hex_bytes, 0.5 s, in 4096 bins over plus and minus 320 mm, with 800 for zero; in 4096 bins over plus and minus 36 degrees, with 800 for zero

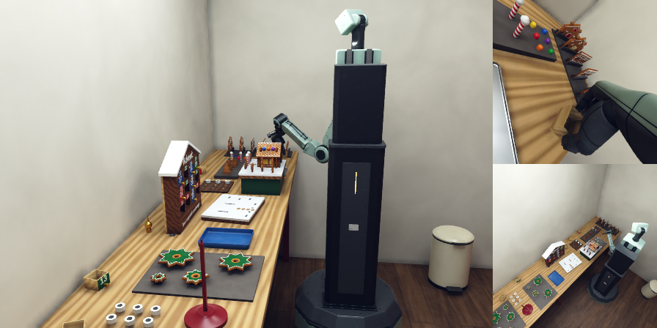R 205 677 2633, 32 94 12, -35 0 94, 34, tips 20 21 149, 20 92 150, 8 54 76, -13 52 68. Base. Camera 1611, -1 28 96, 100 2 0

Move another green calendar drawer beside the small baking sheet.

8538028EE81081E7F9D69800800800800800800800800800800800800800800800
